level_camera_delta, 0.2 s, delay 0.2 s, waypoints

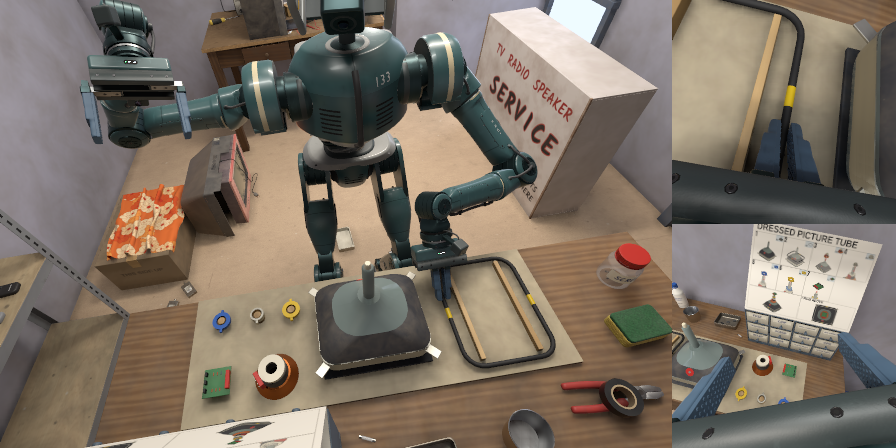R -319 280 444, 26 45 -85, -85 -31 -42, 110. L 181 727 388, 10 79 -60, -99 1 -14, 9. Base. Camera 760, -7 76 65, 100 9 0

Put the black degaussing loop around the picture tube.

R500500500 L496435507500502500491 B500501500
